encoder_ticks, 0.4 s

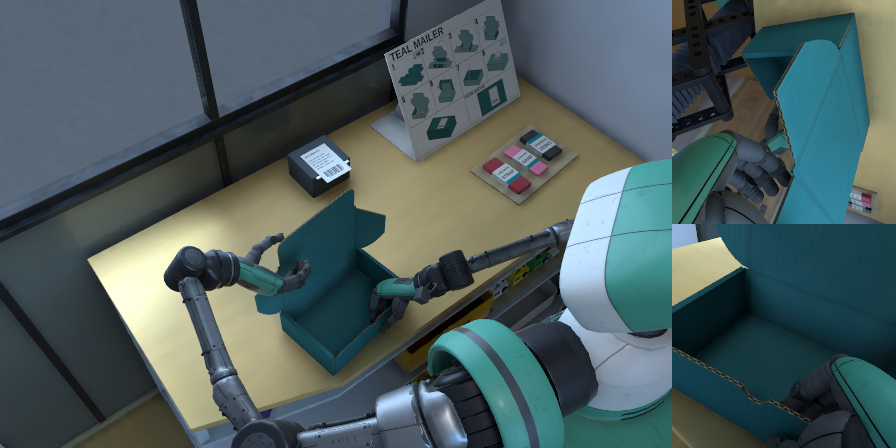R joints 60 20 -94 96 35 -39 72, 381 150 27, -24 38 -89, 87 48 -3, 0, tips 15 41 123, 21 53 124, 4 52 124, -12 50 119, -27 51 108. L joints 32 61 -17 82 121 -94 154, 486 305 251, 50 -86 -14, 66 27 70, 48, tips 15 -16 124, 21 -78 126, 4 -79 125, -13 -79 122, -28 -80 110. Torso joints 300. Base. Camera -179 516 1205, 56 -26 -78, -43 -90 0
2729,2281,977,3137,2445,1605,2871,0,15,41,123,21,53,124,4,52,124,-12,50,119,-27,51,108,2407,2747,1857,2984,3422,978,3800,48,15,-16,124,21,-78,126,4,-79,125,-13,-79,122,-28,-80,110,300,0,0,2048

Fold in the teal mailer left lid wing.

2726,2279,975,3132,2445,1607,2871,0,14,63,113,20,35,115,4,48,122,-11,45,116,-27,51,108,2262,2802,1944,3101,3389,1129,3666,48,15,-16,124,21,-78,126,4,-79,125,-13,-79,122,-27,-81,110,299,0,0,2048
